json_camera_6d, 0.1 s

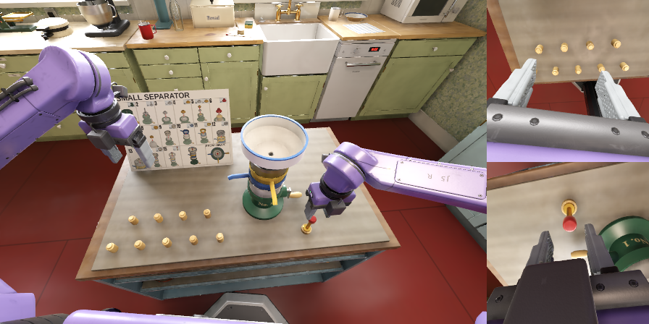R 210 143 540, 0 65 76, -99 8 -6, 45. L -277 -9 478, 0 65 76, 99 13 -11, 80. Base. Camera 642, 0 -65 -76
{"right": {"position": [0.210, 0.143, 0.540], "rotation": [0.103, 0.757, -0.645, -0.995, 0.081, -0.064], "gripper": 0.045}, "left": {"position": [-0.277, -0.009, 0.478], "rotation": [0.166, -0.753, 0.637, 0.986, 0.125, -0.108], "gripper": 0.080}, "base": [0.000, 0.000, 0.000]}

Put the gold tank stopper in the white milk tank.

{"right": {"position": [0.209, 0.148, 0.546], "rotation": [0.103, 0.758, -0.645, -0.995, 0.080, -0.064], "gripper": 0.045}, "left": {"position": [-0.277, -0.009, 0.478], "rotation": [0.166, -0.752, 0.638, 0.986, 0.125, -0.108], "gripper": 0.080}, "base": [0.000, 0.000, 0.000]}
